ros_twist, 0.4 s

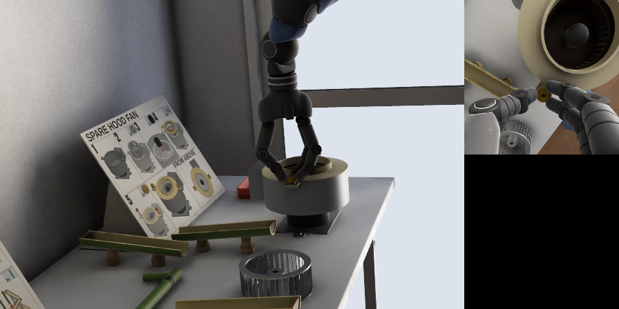R 712 -169 954, 0 -1 -100, -80 -60 0, 12, tips 0 -18 175, 15 15 177, -15 18 177. Base. Camera 38 1237 1412, 48 -84 -26, -87 -48 -9

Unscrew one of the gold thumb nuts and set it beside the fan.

twist: {linear: {x: -0.004, y: 0.002, z: 0.001}, angular: {x: 0.01, y: 0.01, z: 1.85}}
gripper: {position: 0.000}
thumb: {thumb_x: 0.000, thumb_y: 0.000, thumb_z: 0.000}
index: {index_x: 0.000, index_y: 0.000, index_z: 0.000}
middle: {middle_x: 0.000, middle_y: 0.000, middle_z: 0.000}
cmd_vel: {linear: {x: 0.000, y: 0.000}, angular: {z: 0.000}}
